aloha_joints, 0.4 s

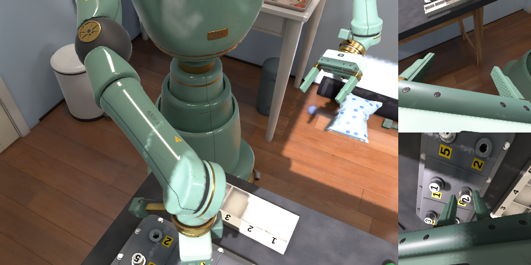R joints 73 17 -66 35 -146 97 94, 629 -262 67, -1 -1 -100, -95 31 1, 31. L joints -10 58 -20 111 121 -38 83, 350 220 55, 35 -79 -49, -91 -18 -37, 110. Torso joints 323. Camera 870 -351 670, -62 26 -74, 38 92 0
[-0.180, 1.016, -0.358, 1.941, 2.106, -0.667, 1.440, 1.00, 1.281, 0.300, -1.152, 0.610, -2.548, 1.687, 1.639, 0.28, 0.323]

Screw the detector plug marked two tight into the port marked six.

[-0.180, 1.016, -0.358, 1.941, 2.106, -0.667, 1.440, 1.00, 1.293, 0.306, -1.205, 0.613, -2.495, 1.665, 1.283, 0.28, 0.323]
